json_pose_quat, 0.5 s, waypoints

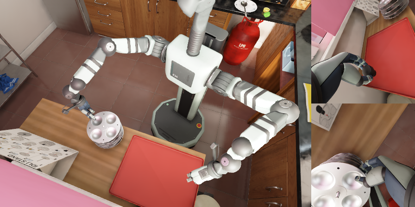R 584 -253 135, -3 84 -54, -7 -54 -84, 10, tips 12 27 104, 20 49 105, 5 50 105, -8 35 49. L 506 339 201, -1 -1 -100, -86 51 0, 26, tips 12 -19 104, 20 -58 106, 5 -56 105, -8 -36 47. Base. Camera 707 274 1049, -39 -30 -87, -62 78 0
{"right": {"position": [0.584, -0.253, 0.135], "rotation": [0.477, -0.878, 0.026, 0.030], "gripper": 0.010, "thumb": [0.012, 0.027, 0.104], "index": [0.020, 0.049, 0.105], "middle": [0.005, 0.050, 0.105], "ring": [-0.008, 0.035, 0.049]}, "left": {"position": [0.506, 0.339, 0.201], "rotation": [0.005, 0.497, -0.868, 0.003], "gripper": 0.026, "thumb": [0.012, -0.019, 0.104], "index": [0.020, -0.058, 0.106], "middle": [0.005, -0.056, 0.105], "ring": [-0.008, -0.036, 0.047]}, "base": [0.000, 0.000, 0.000]}

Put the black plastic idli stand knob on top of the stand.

{"right": {"position": [0.585, -0.290, 0.155], "rotation": [0.475, -0.879, 0.027, 0.031], "gripper": 0.019, "thumb": [0.012, 0.023, 0.104], "index": [0.020, 0.056, 0.106], "middle": [0.005, 0.056, 0.105], "ring": [-0.008, 0.034, 0.055]}, "left": {"position": [0.505, 0.339, 0.204], "rotation": [0.006, 0.497, -0.868, 0.002], "gripper": 0.011, "thumb": [0.013, -0.029, 0.102], "index": [0.019, -0.051, 0.104], "middle": [0.005, -0.052, 0.103], "ring": [-0.008, -0.035, 0.047]}}
